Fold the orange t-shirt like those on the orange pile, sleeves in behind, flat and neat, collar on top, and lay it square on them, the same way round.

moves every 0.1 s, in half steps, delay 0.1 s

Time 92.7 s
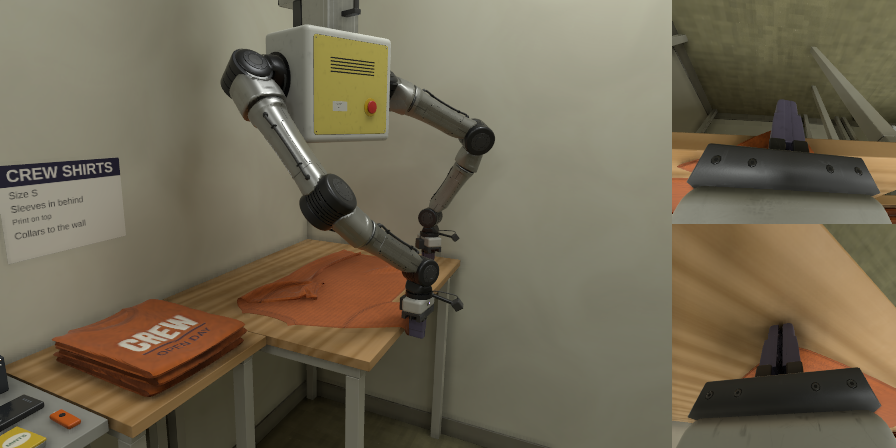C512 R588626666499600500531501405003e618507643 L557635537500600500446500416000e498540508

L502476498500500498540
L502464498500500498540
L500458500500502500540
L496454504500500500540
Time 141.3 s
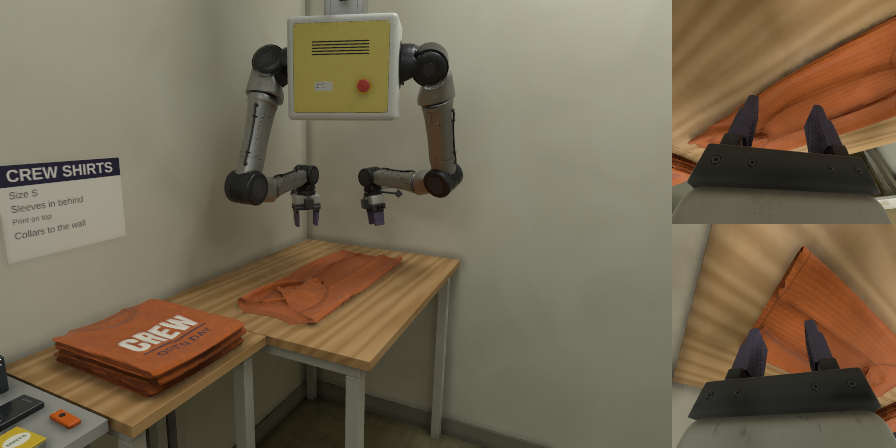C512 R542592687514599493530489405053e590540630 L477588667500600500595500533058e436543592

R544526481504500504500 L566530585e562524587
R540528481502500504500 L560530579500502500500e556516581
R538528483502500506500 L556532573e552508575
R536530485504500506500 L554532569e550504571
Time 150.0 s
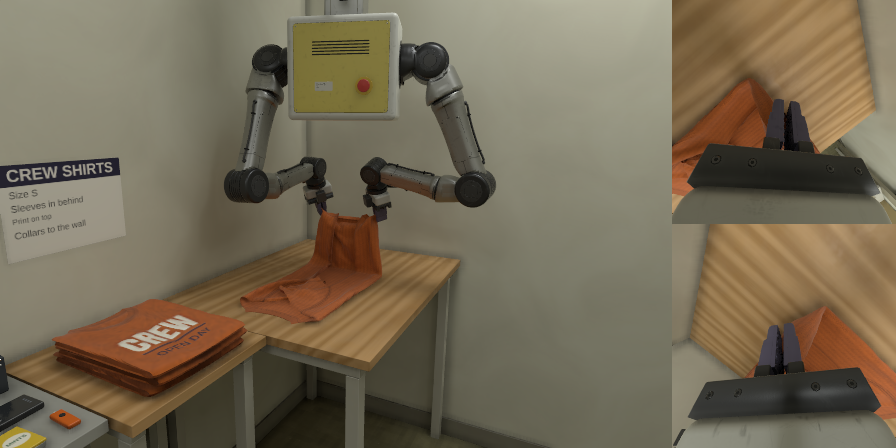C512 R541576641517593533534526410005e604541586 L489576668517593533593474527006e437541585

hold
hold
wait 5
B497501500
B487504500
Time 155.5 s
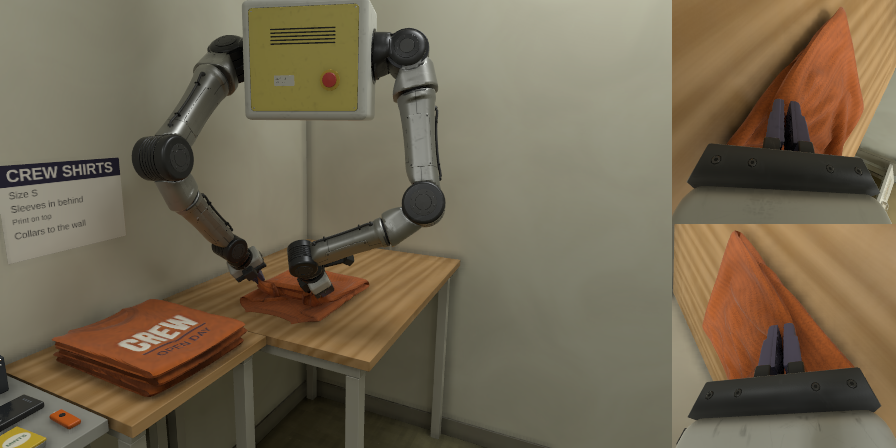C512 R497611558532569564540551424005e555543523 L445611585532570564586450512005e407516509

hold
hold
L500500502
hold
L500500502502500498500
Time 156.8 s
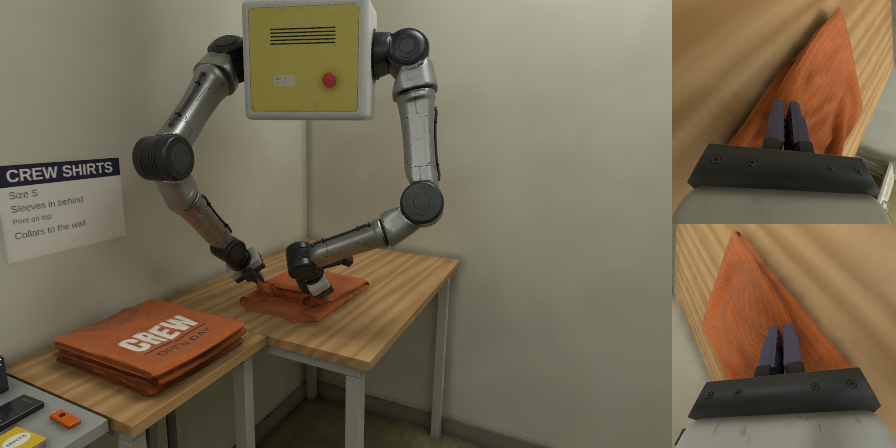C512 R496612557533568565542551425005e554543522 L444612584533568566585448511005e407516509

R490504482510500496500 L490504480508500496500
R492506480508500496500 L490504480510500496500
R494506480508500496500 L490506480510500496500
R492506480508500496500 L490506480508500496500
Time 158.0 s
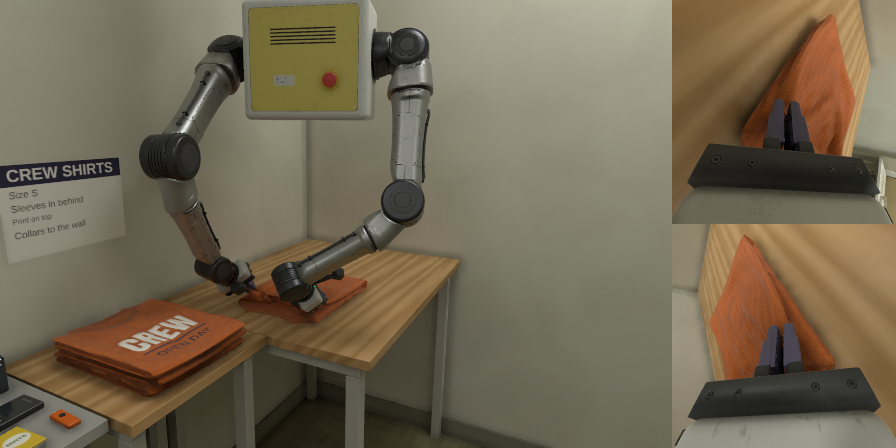C512 R493614548538554575546559434005e542543520 L440614575538555575581441502005e412515507

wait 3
R500500500500500500540 L500498500500500500540
R500498498500500500540 L500496498500500500540
R500494498500500500540 L498494498500500500540
R500492496500500500540 L498494498500500500540
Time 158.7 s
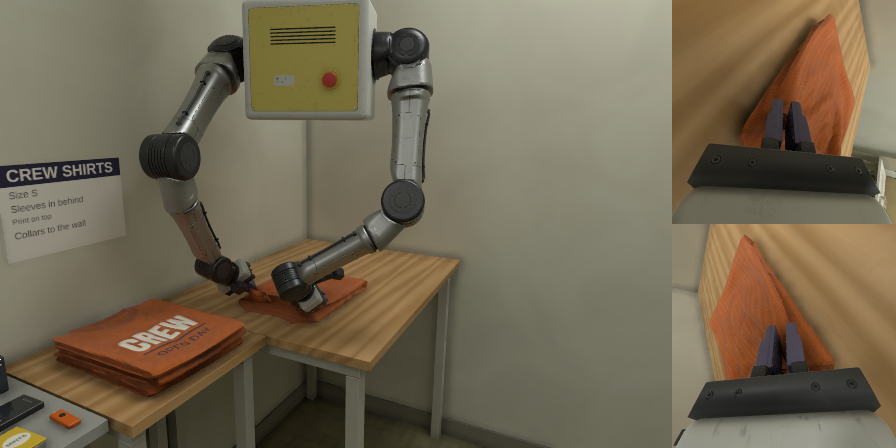C512 R493614548538555575546559434014e542543520 L440614575538555575581441502012e412515507

R498494498500500500540 L498494498500500500540
R498494498500500500540 L500494498500500500540
R498492498500500500533 L498492496500500500535
R498490496498500502500 L498490496498500500500
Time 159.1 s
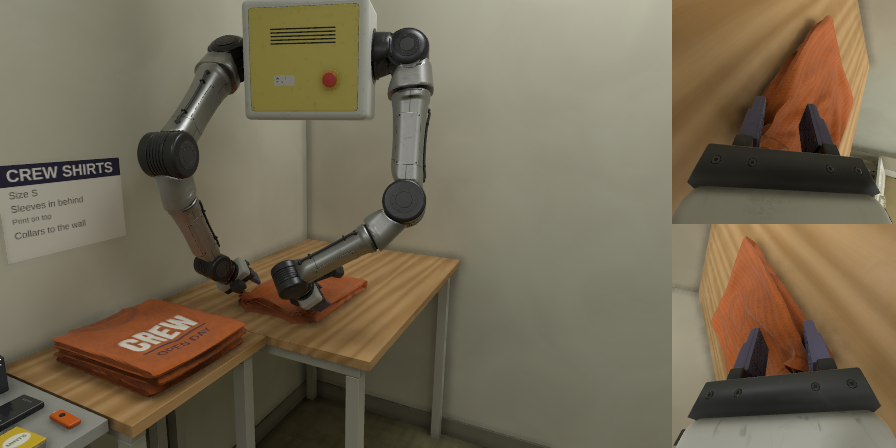C512 R492612547538555575546559434050e543542519 L440612574538555574581441503048e411514506

R496486494494502504500 L498486494494500502500
R496480494490502506500 L498480494490500504500
R498474494486500508500 L496474494486500506500
R502470498482500510500 L498468500482500508500
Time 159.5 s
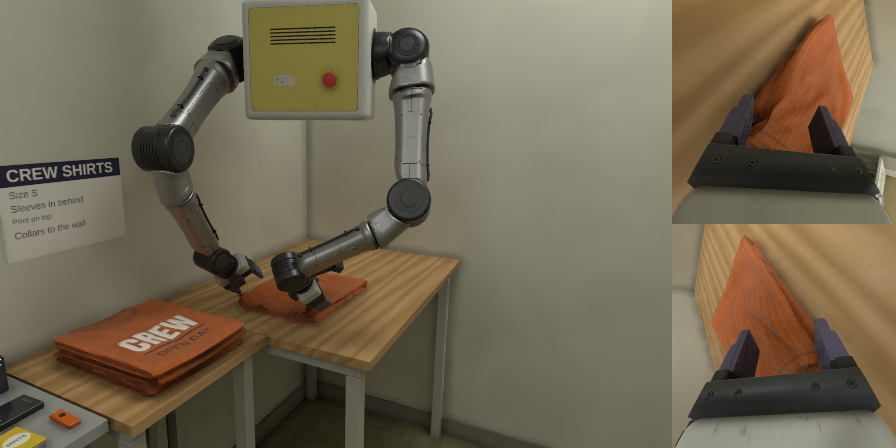C512 R492609546537560571544557430070e545542517 L439609573536560571582443506069e409510504

R506466506480500510500 L502466506480500510500
R510466514480500510500 L506466516478500512500
R516468522478500510500 L511468526478500512500
R521472530478500510500 L515470534478500510500
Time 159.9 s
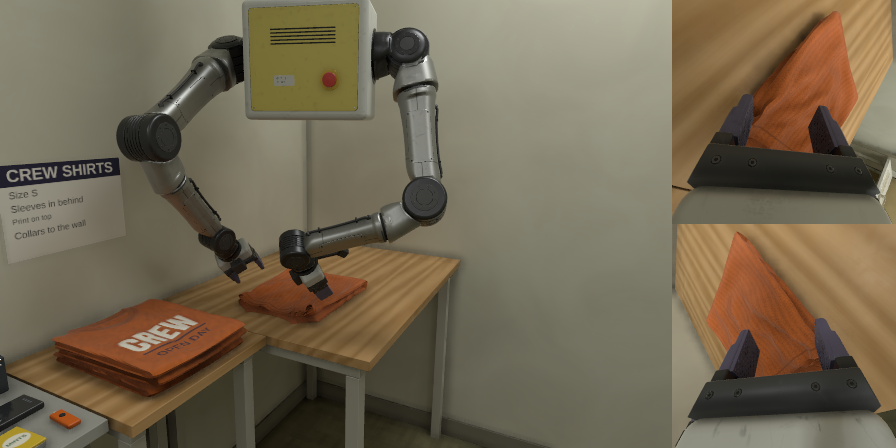C512 R493602548531572562540549422070e554540515 L440602575531572561586451514069e403504502

R525474537478500512500e548500517 L517474540478500510500
R529476545480500512500 L519478548478500510500
R533480553480500510500 L523480554478500510500
R535484555478500510500 L527484559478500512500e493552548
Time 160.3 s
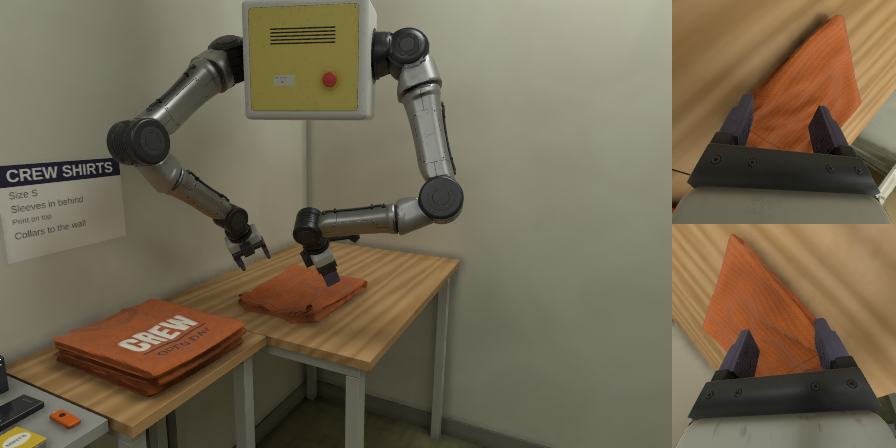C512 R498596556525583549536539415070e564540518 L443597584525583549589461521069e394507507

R537488559478500510500 L529488563478500512500e509562552
R541492565480500510500 L534494569478500510500e517572562
R542498569480500512500 L534496571478500510500e526576571
R542502571478500512500 L534500575478500512500e538578577
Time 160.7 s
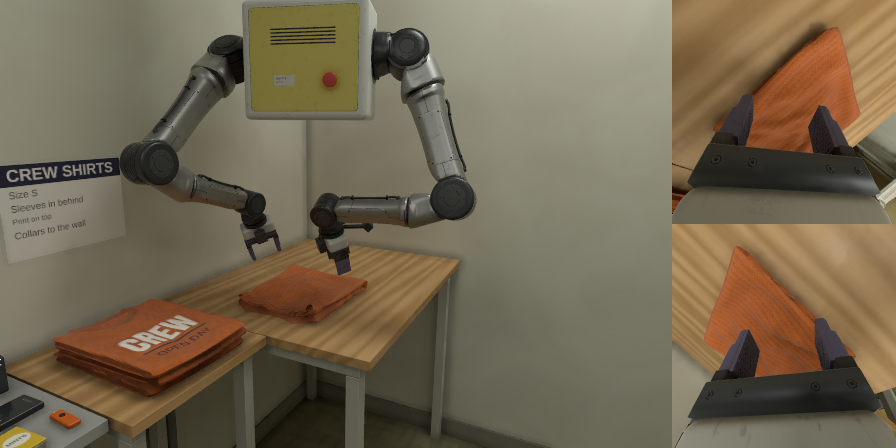C512 R506594569518592535534528410070e573540524 L449594598518592535592472526069e395519519

R546506573478500510500 L538506575478500512500e548576585
R546514575478500510500 L538514577478500510500e556572591
R544518577478500512500 L538518579478500510500e562566597
R544524577478500512500 L538524579478500512500e564560601
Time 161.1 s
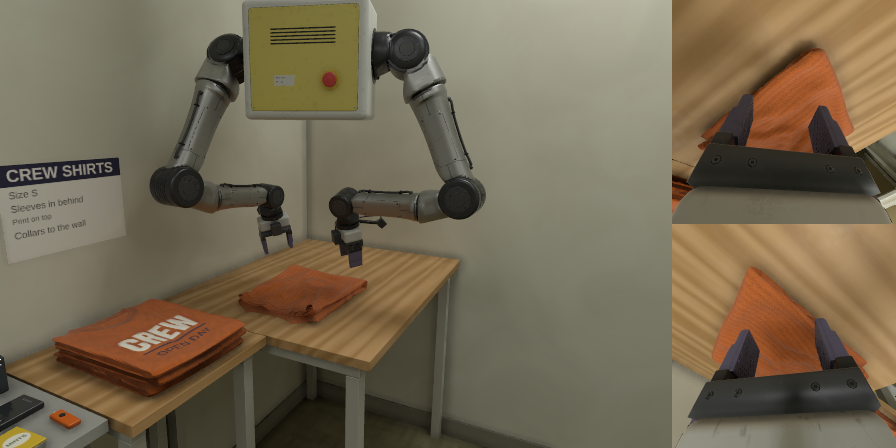C512 R515596584510597520532516407070e581540534 L457596614511597520594483530069e404535536

R544530575478500510500 L540530577478500512500e566550603
R537532567480500510500 L536532569480500510500e560538593
R531530557484500508500 L529530559482500508500e552524581
R523526540488500506500 L521526542486500506500e537514559
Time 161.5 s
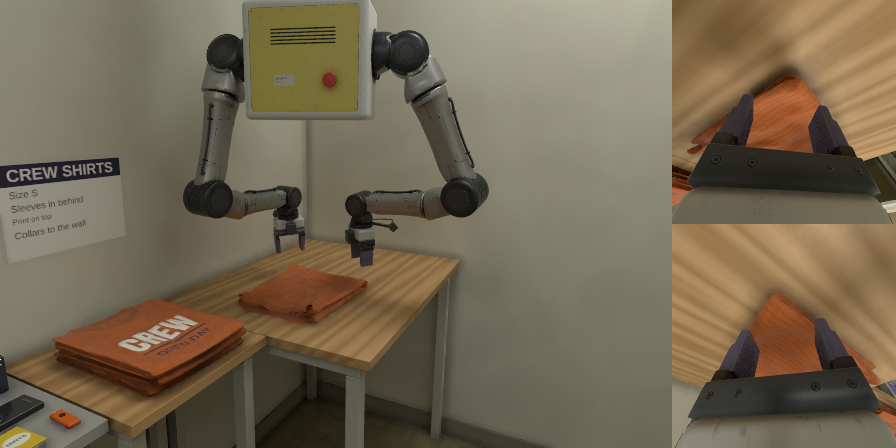C512 R523602600503600506531504405070e585540547 L464602629503600506595496531069e417546557

R515520528492500504500 L513520528492500504500e527508541
R506512514494500502500 L506512514496500502500
hold
hold
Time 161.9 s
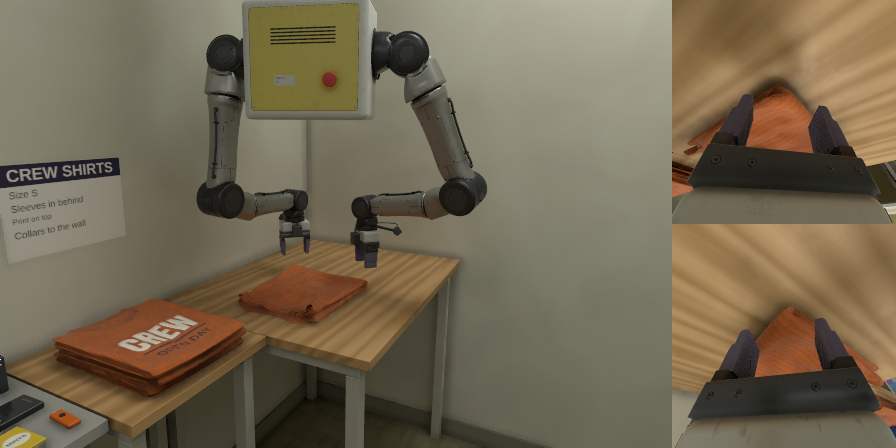C512 R526606605500600500531500405070e586540552 L467606635500600500595500531069e423548567

hold
hold
R498498502498504502494 L504498500498498502494
R496498506494508504500 L510496500494494504500
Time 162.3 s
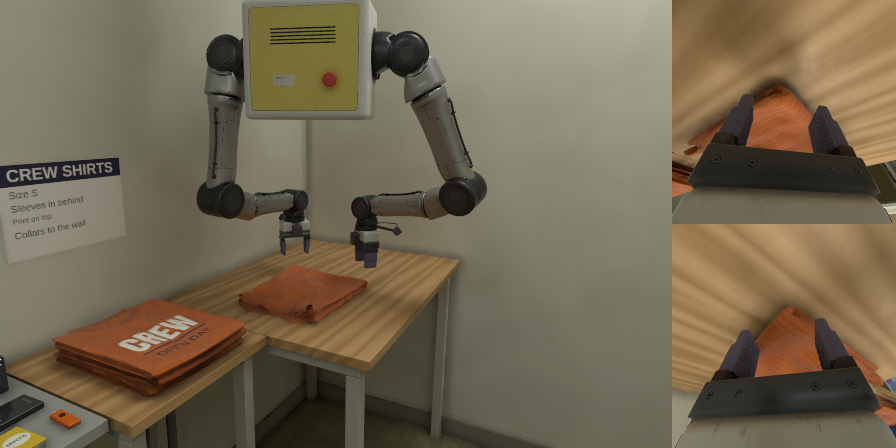C512 R526606605500600500531499405070e586540553 L467606635500600500595500531069e423548567

R494498512490512506500 L516496502490488506500
R494496516486514506497 L520496504486484508495
R492498518482518508500 L520498502482482510500
R490498518480520508500 L522500502482482512500
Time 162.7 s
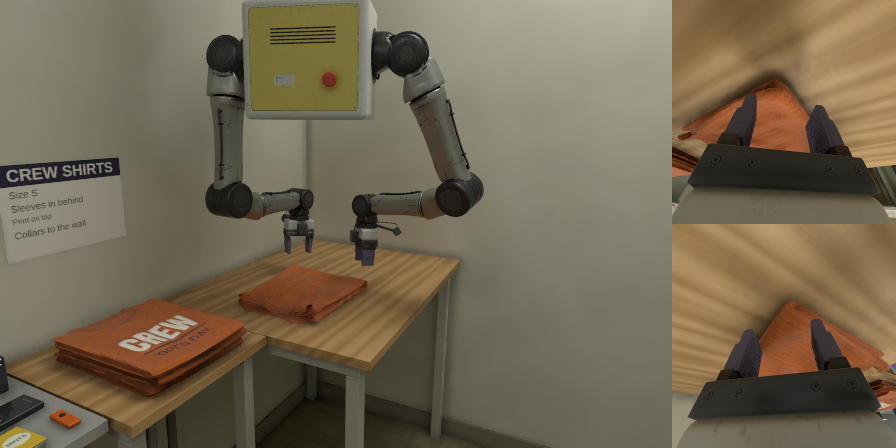C512 R525605607496600492523493403062e584541554 L470605635496600491592507540062e428549570

R492502516478520508500 L520504502480480514500
R492504512476520507500 L518504500480480516500
R492508512476520507500 L516506500482480516500
R492510510476520505500 L512508500482480516500
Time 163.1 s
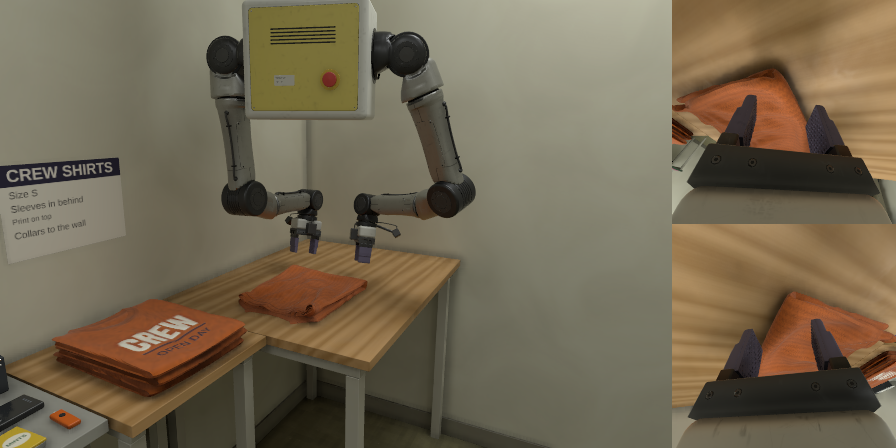C512 R523606610488596477509477403062e580543559 L474606635488596476583523550062e437549576

R494512506476520505500 L508512498482480516500
R494512504476520505500 L508512498482480516500
R496514502476520503500 L506514496484482518500
R496516502476518503500 L506516498484482520500
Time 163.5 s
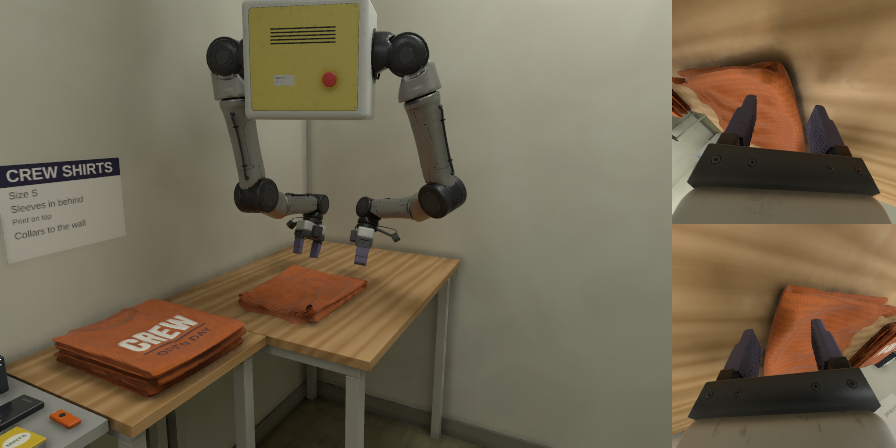C512 R522608611481591462496461408062e575544563 L476608635481591462572539558062e445548582

R496518502474518503500 L504518498484482520500
R496518500474518501500 L504518496484482520500
R496518498474518499500 L500518496484482520500
R496520496474516501500 L500520496486484520500
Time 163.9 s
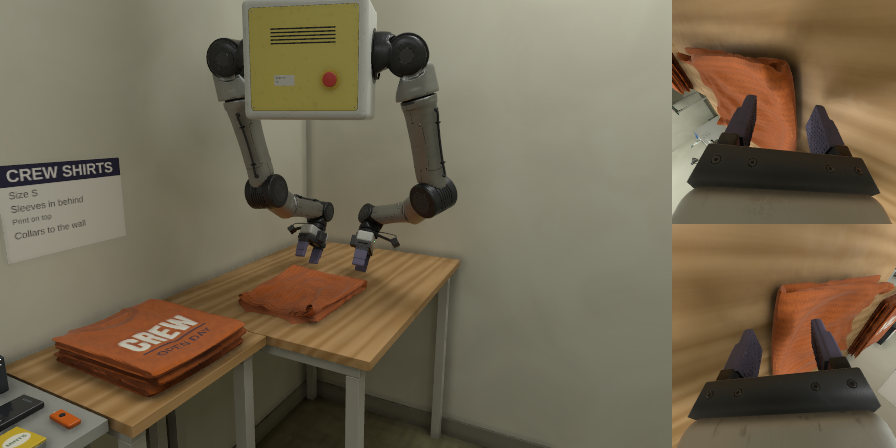C512 R521612612474582449484445418062e569545567 L477612634474582449557556560062e451546589

R498520496474516499500 L498520496486484522500e515488548
R496520496474516499500 L498520494486484522500e513486552
R496518494476514499500 L496518494486486522500e511484552
R498516494478510498500 L498516494488488518500e511482550
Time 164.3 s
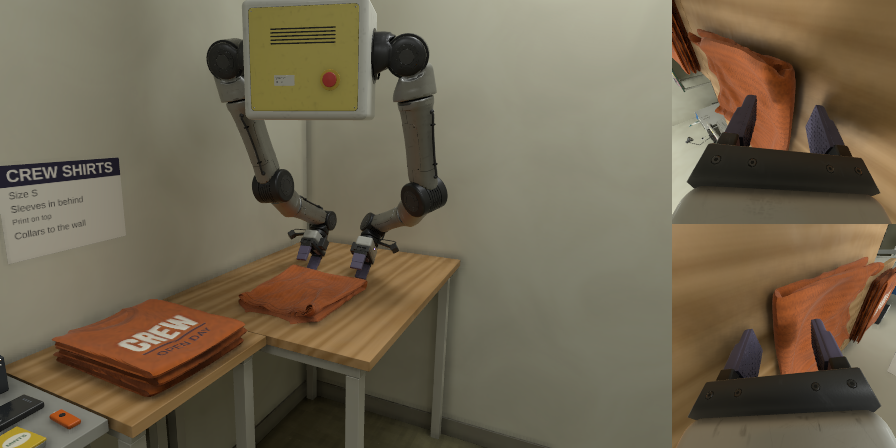C512 R520616611468571438475430433062e564545572 L477616633468571437540570559062e455543599

R500512496484508498500 L498514496492492514500
R498508498488506498500 L498508498496494510500
R498506498 L500504498498498506500
hold
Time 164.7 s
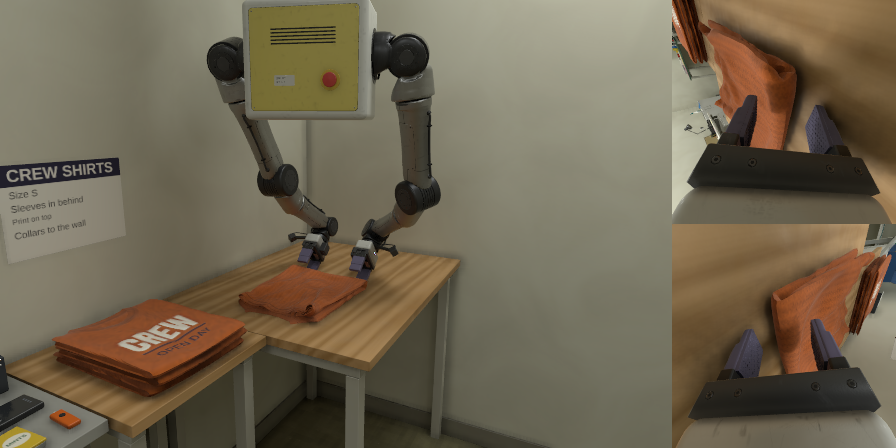C512 R520618610465564432471424443061e560545576 L476618632465565432529576558061e457540608

hold
R496504490 L494504492
R494504484 L492504486
R490504478 L488504478
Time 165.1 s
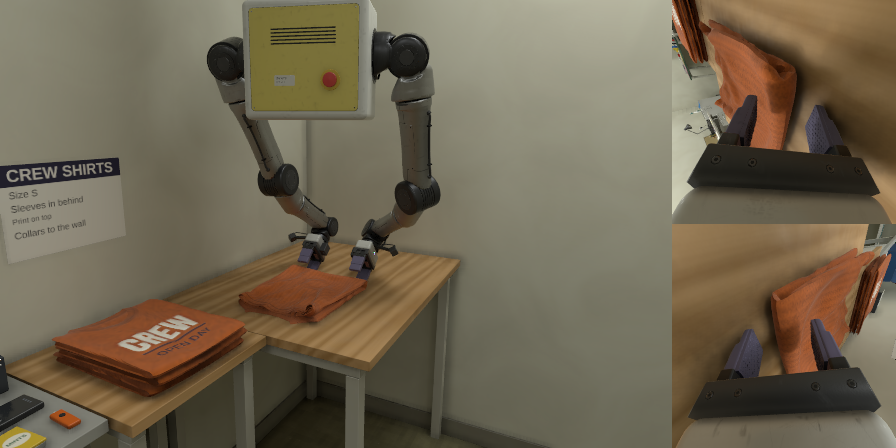C512 R520618610465565432471424442061e560545576 L476618632465565432529576558062e457540608

R485504470 L483504472498500500500
R485504468 L481504468
R485502470 L483502470
R485502470 L483502470
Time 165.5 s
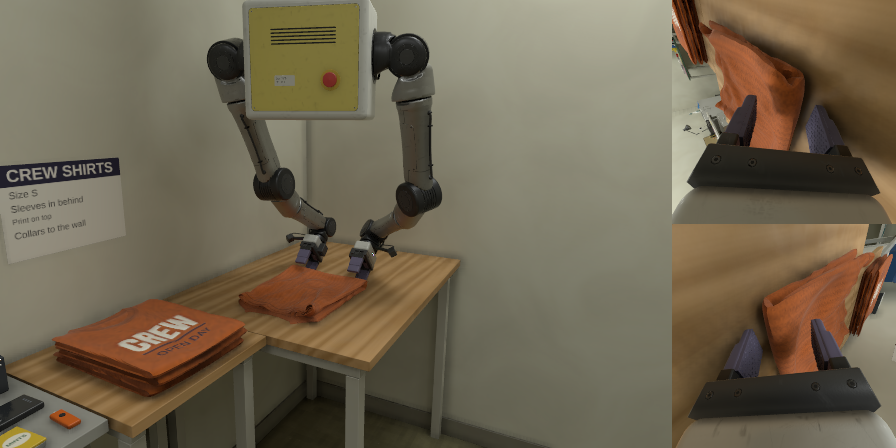C512 R518618607465565433470424442062e560546573 L475618629466565432530576558062e455542603

R485502470 L485502474
R487502476 L488502478
R492502482 L490502480
R494502488 L492502486
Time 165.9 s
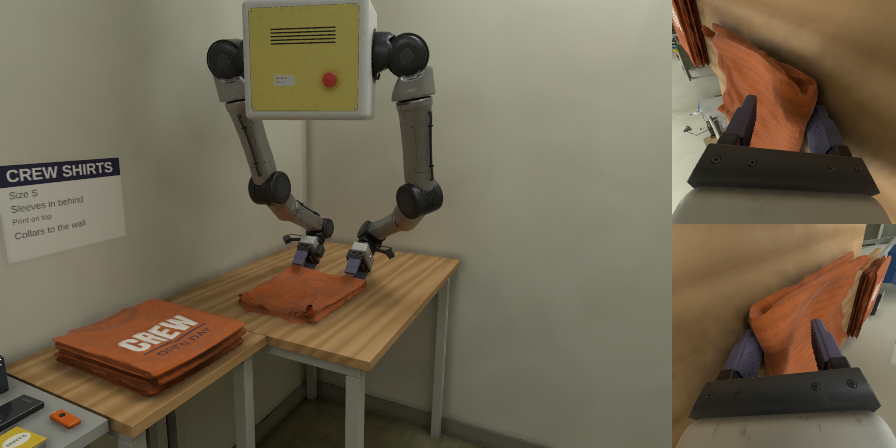C512 R516618602465565432470424442062e560547569 L472618625465565432530576558062e452544597

hold
hold
hold
R494500486498500500460 L492502486496498502460
R490500480496498502460 L490500478496498502460
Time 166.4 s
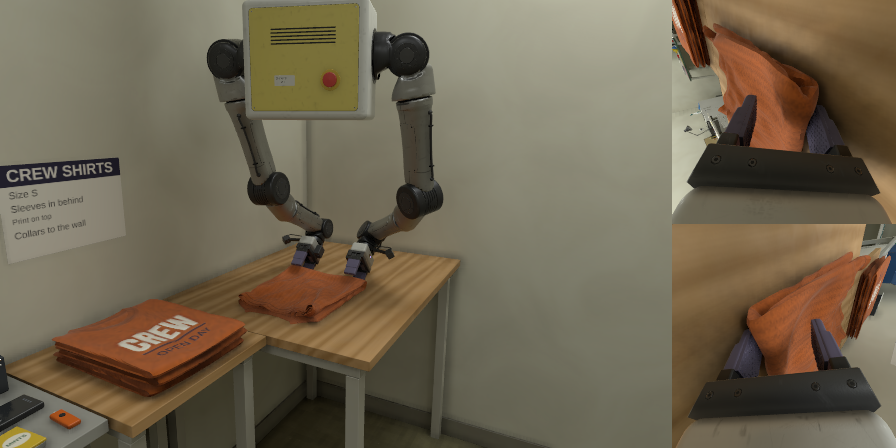C512 R516618602465565432470424442062e560547568 L472618624465565432530576558062e451545596

R492502486496498502460 L492504482496498502460
R498508500 L498508496
R502510504 L502508510500500500460
R502514506500500500460 L502508508500500500460
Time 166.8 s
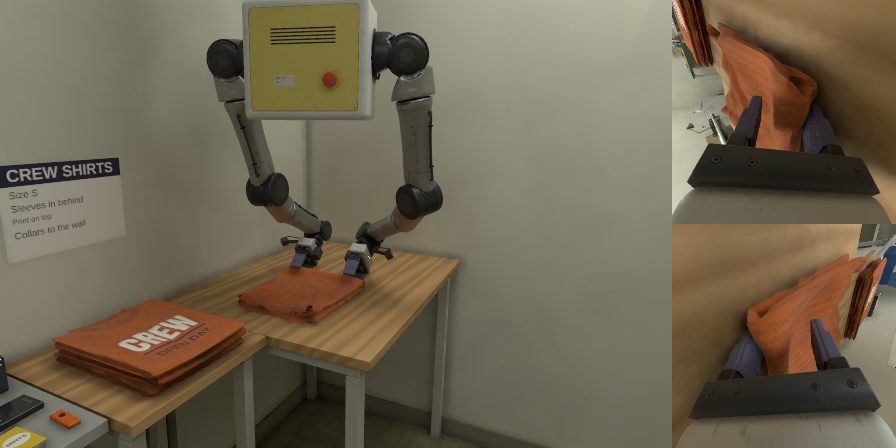C512 R515618600465563431471423443059e560547568 L471619622465563430528578556046e451545595

R502516506502500498460 L502510506500500500462
R504518508502500498460 L504508508
R502514506500500500460 L504508506
R500512504500500500490 L504508502
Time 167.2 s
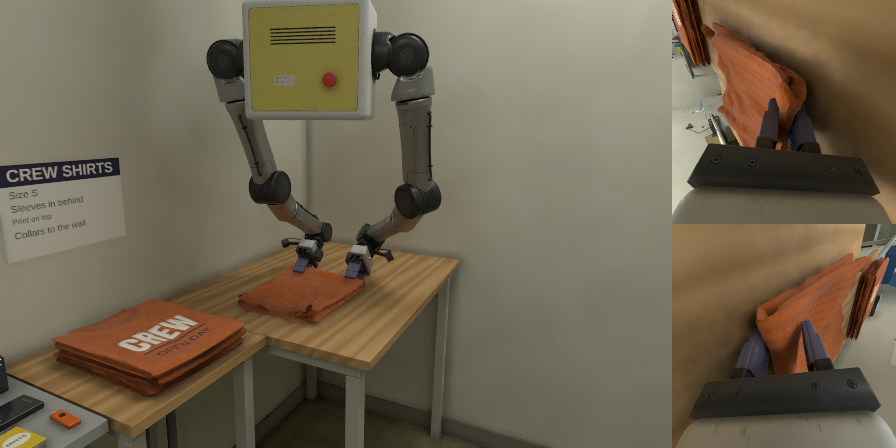C512 R515620601466564431471423443038e559547570 L471621623465563431528578557011e453544599

R502506504500500500490 L502506504
R502502504500500500490
R502500500500500500494
R500500500500500500491
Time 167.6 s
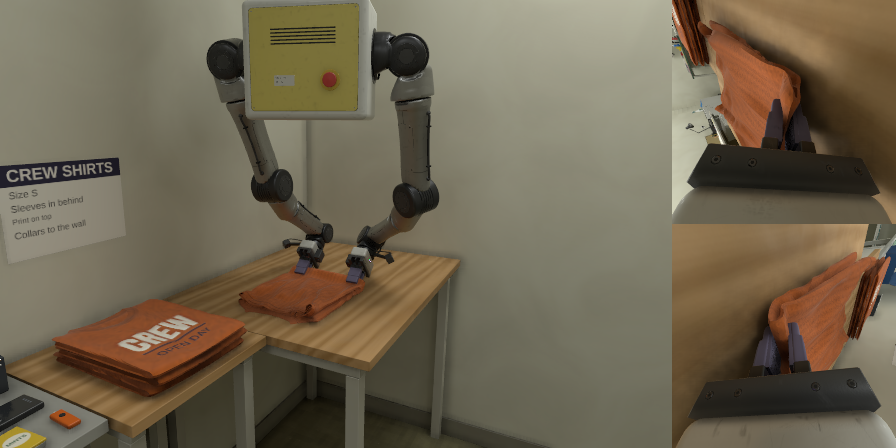C512 R516622602465563431471423443022e558547571 L472622624465563430528578556008e454543601

R500502500502500500490
R498500502500500500490
R500500498500500500494
R500500500500500500494
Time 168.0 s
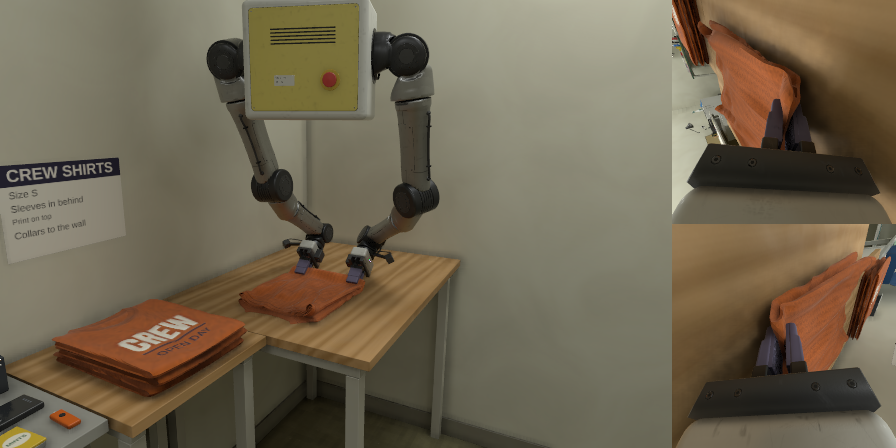C512 R515622602465564431471423443012e558547571 L472622624466563430528578556008e454543601

R500500500500500500492
R500500500500500500495
hold
hold
hold
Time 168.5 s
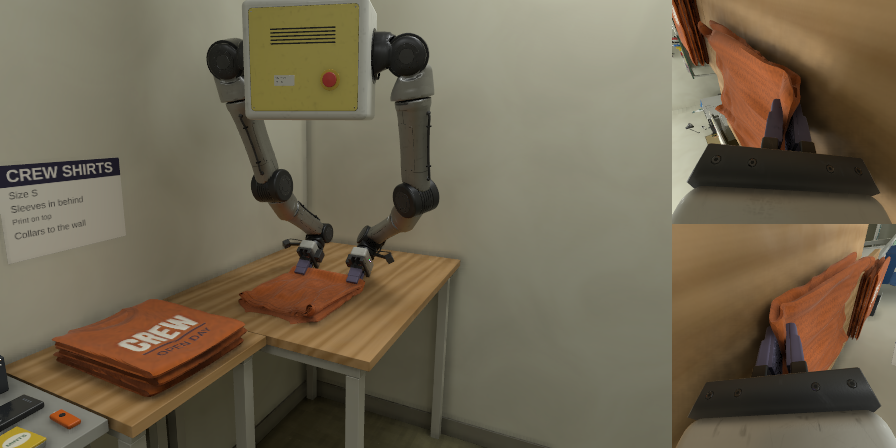C512 R516622602465564431471423443009e558547571 L472622624466563430528578556008e454543601

hold
hold
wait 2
R500498500502500498500 L498498498504500498500
R500494500504500496500 L496496496508502496500
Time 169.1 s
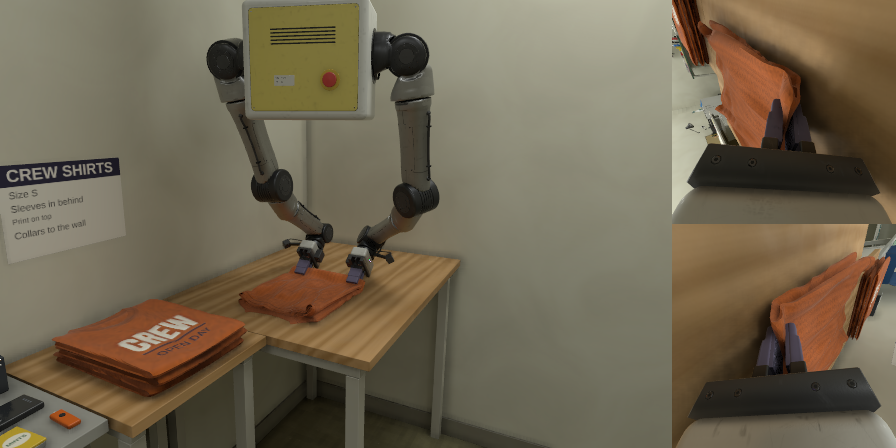C512 R516622602465564431471423443008e558547571 L472622624466563431528578557008e454543601

R498490498508498496500 L496492494510500496500
R498486496510498496500 L498488494510500494500
R498480498514498494500 L498482494514498494500
R500476496516498492500 L496476492516498492500
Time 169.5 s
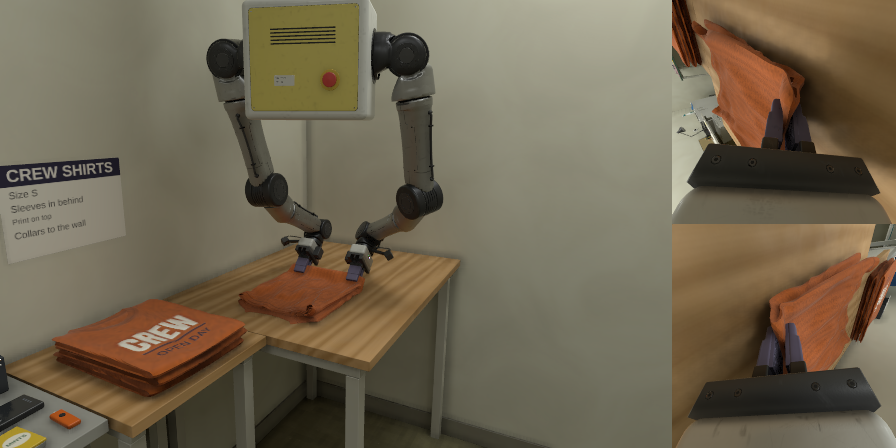C512 R515619602468569435469428438008e560547568 L472619623468569435531572562008e450545594

R498472496518496490500 L494470492518496492500
R498468498520496490500 L496468494520496490500
R500462502522496490500 L496464494522496490500
R500462500522496490500 L498462494522496490500
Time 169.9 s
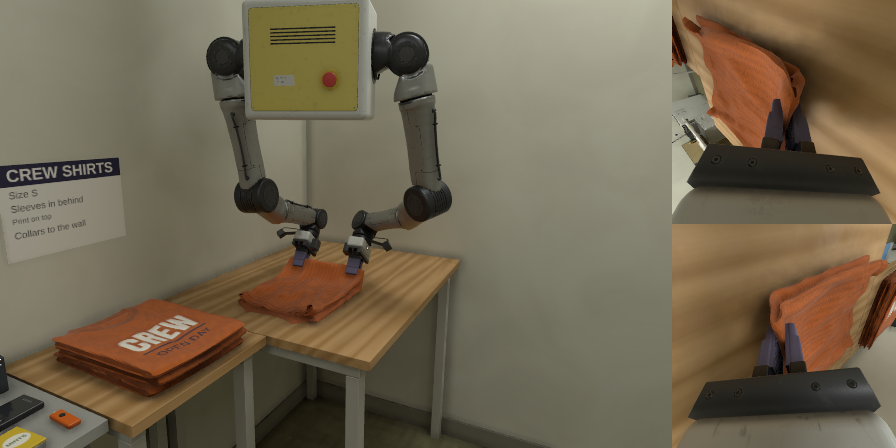C512 R515613601475579445466439428008e565547562 L471613622475580445534560572008e445548582

R500460502524496489500 L498460496522496490500
R500460504524496489500 L498460498524496489500
R502458506524496489500 L498458498524496489500
R504458506522496490500 L500458498524496489500
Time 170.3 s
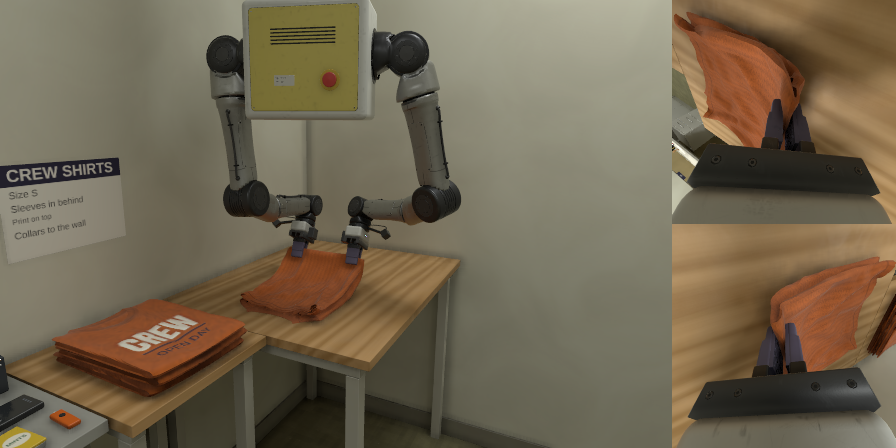C512 R515604602483589459465455418008e569546556 L470604621482590459535545582007e440548571

R504456508522496490500 L500456502524496489500
R502456508524496489500 L500456504524496491500
R502456510524496491500 L500456504524496491500e491494462
R504454510524496491500 L502456504524496489500
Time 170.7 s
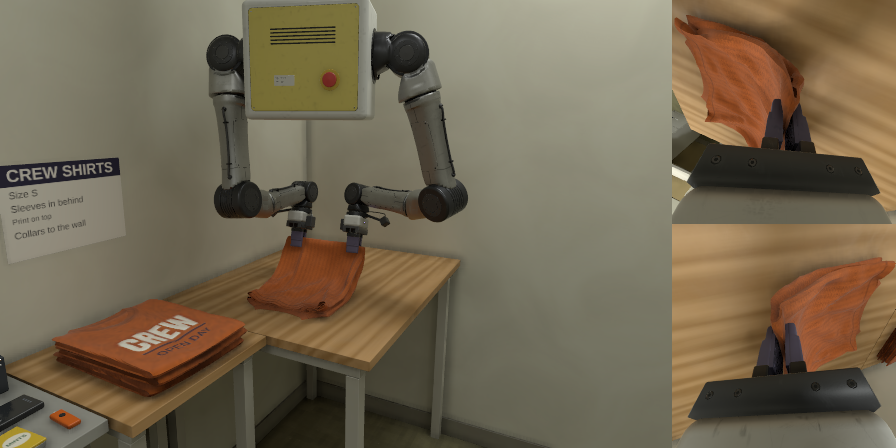C512 R516595603490596474464472411008e573545554 L470595621490596475535527589007e436548562

R506454512524496489500 L504454504524496489500
R504454514524496489500e508498494 L502454506524496491500
R504454514524496491500 L502454508524496491500
R504454514524496491500 L502454510524496491500
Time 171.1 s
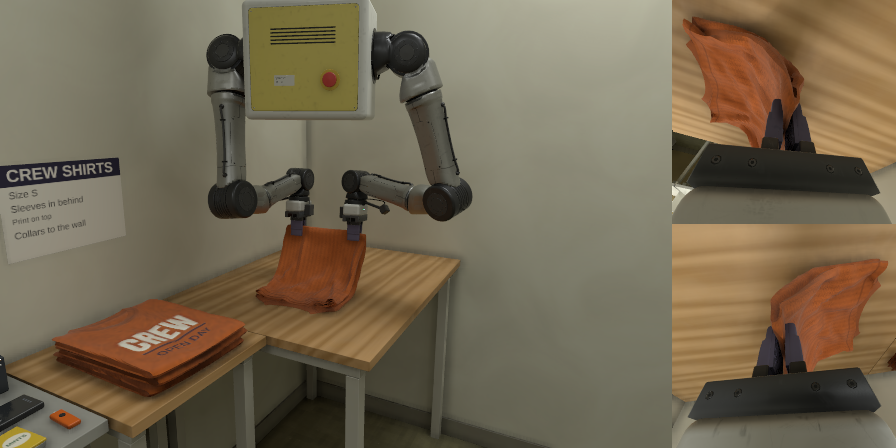C512 R517585606497600491466490407008e576544553 L471585622497600491534509594007e434546555

R506454516524496491500 L504454510524496491500
R506454518524496491500 L504454512524496491500
R508454518526496491500 L506454510524496491500
R508454520526496491500 L506454512526496491500
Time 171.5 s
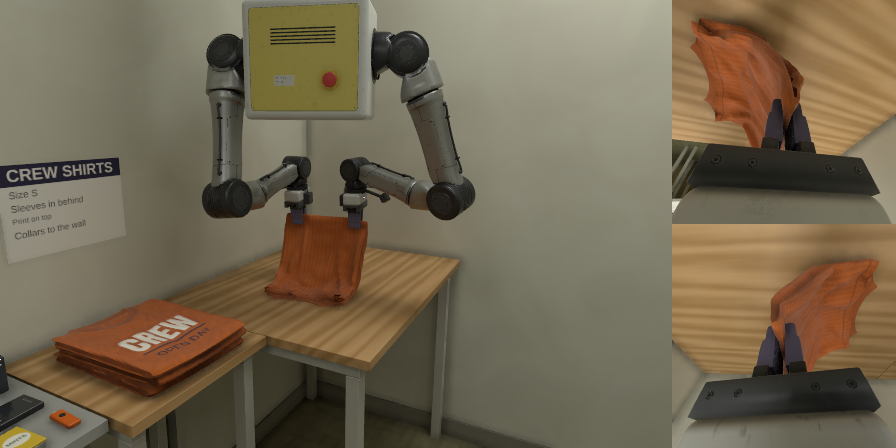C512 R518575609503600508469509405008e578543553 L471576624503600509531491595007e431545551

R508454520524496491500 L506454514526496491500e496494480
R508456522524496491500 L506456516524496491500e498494482
R510456522526496491500 L506456516524496491500e498496486
R511456524526496491500 L506456516526496493500e496496488
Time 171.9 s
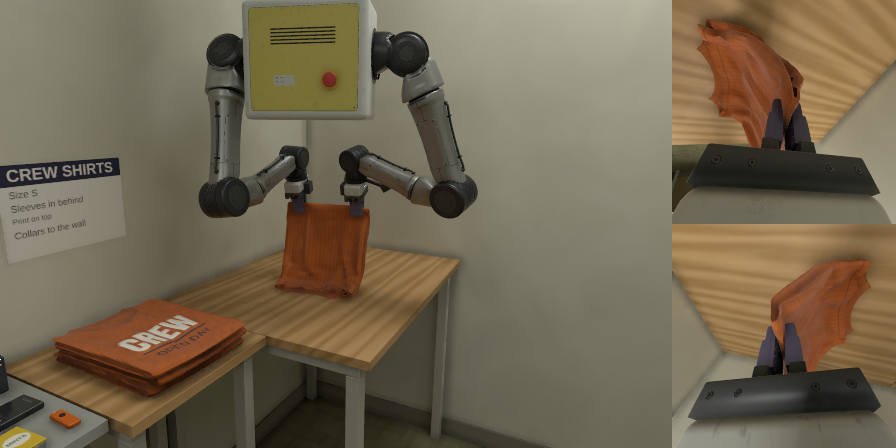C512 R520566613508596526472527408008e580543556 L473566627508596526527473592007e430544547

R509456524524496491500 L508458518526496493500e496496488
R509458526524496491500 L508458520526496493500
R511460528526496493500 L508458522526496491500
R513462528526496493500 L510460522526496491500
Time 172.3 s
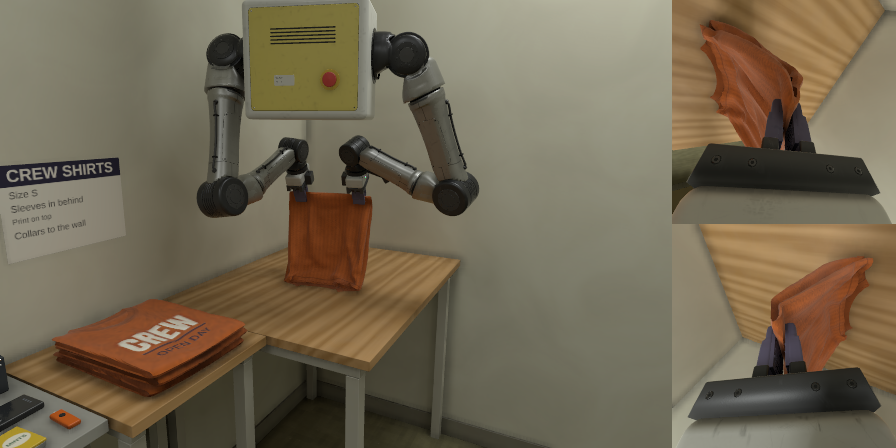C512 R522557618512590543477544413008e583541559 L474557631511589543523455586007e430543545

R513462528526496493500 L510462522526496493500
R511462530526496493500 L510464522526496493500
R511464530526496493500 L510464522524496493500
R513468530524496493500 L510466522524496493500
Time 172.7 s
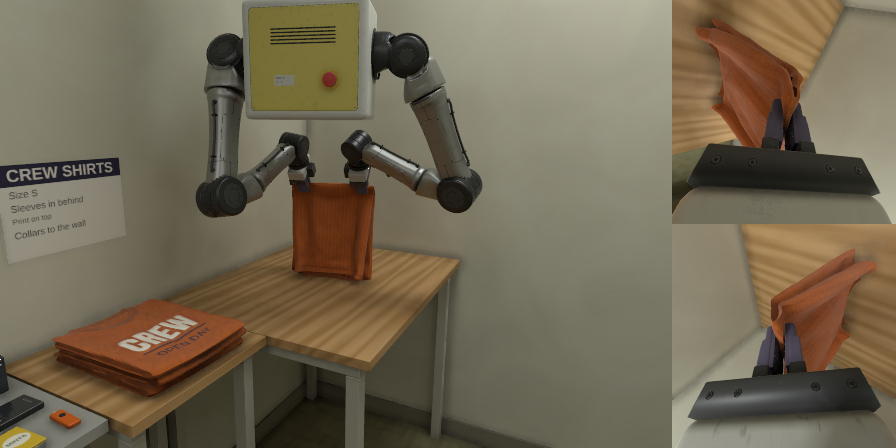C512 R524549624514580559482561423008e586540562 L476549635514579559518439577007e429543544

R513472528522496494500 L510472522522496496500
R511476524520498496500 L510476520520498496500
R508480520516498498500 L508480518518498496500
R506484518514498498500 L506484516516498496500
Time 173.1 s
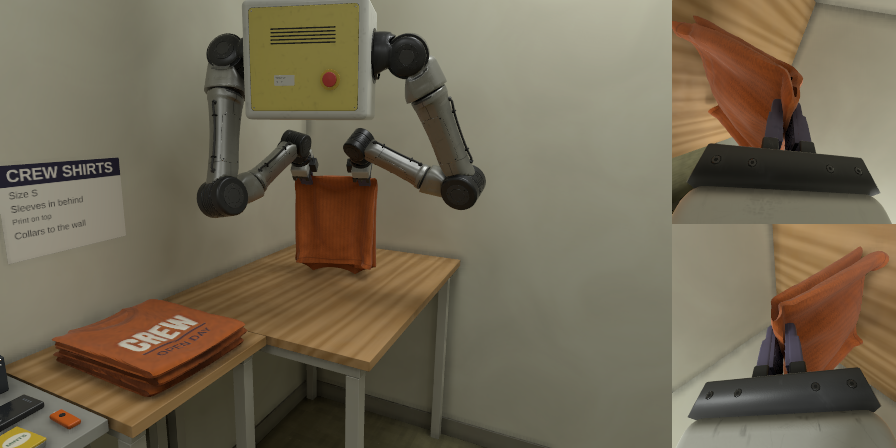C512 R526543630515569570485572432008e589538565 L478543640515569570515428568007e429543545

R506488514512498498500 L504490512512498498500
R504494510508498498500 L502492508508498498500
R502496506 L502496504
L502498502502500500500
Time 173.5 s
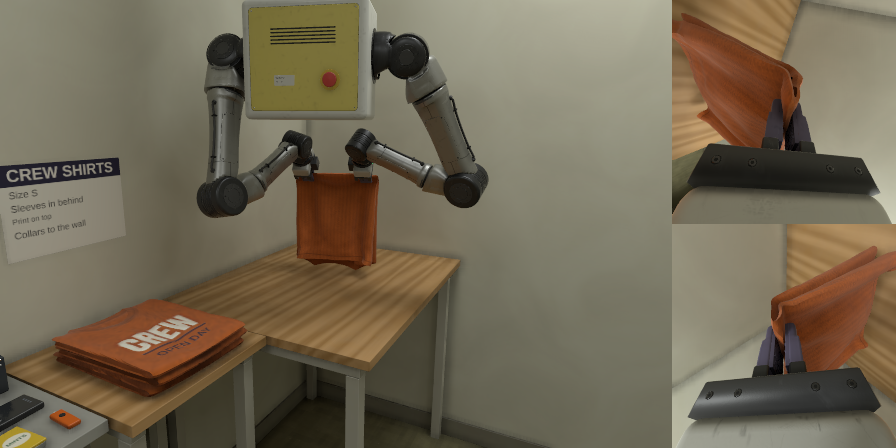C512 R527541632515564575487577437008e591537566 L479541642515564576512423563007e429543545

hold
hold
hold
hold
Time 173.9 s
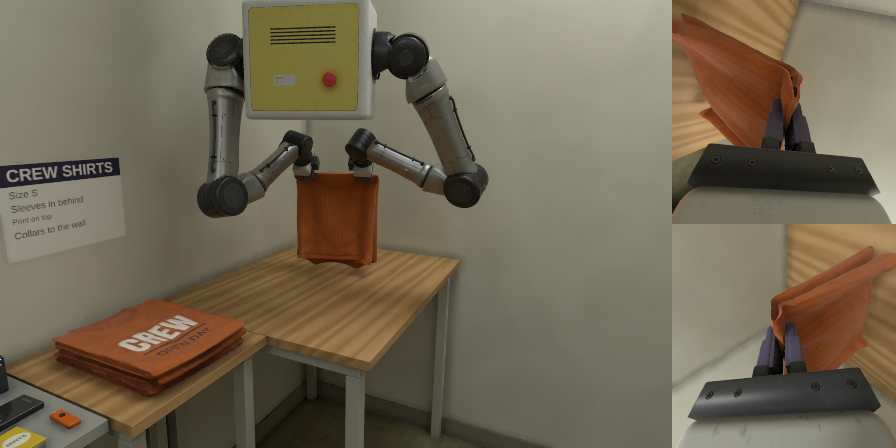C512 R527541633515564575487577437008e591537566 L479541642515564576513423562007e430543545

hold
R502498502
hold
hold
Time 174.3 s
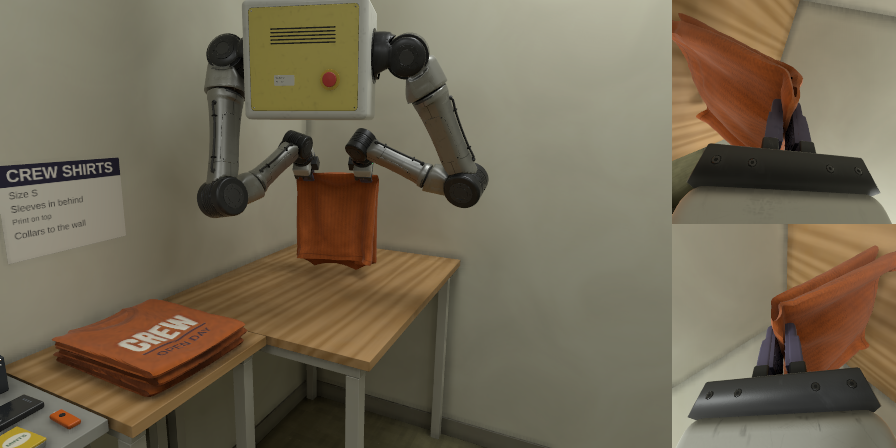C512 R527541633515564575487577437008e591537566 L479541642515564576513423562007e430543545

hold
hold
hold
hold
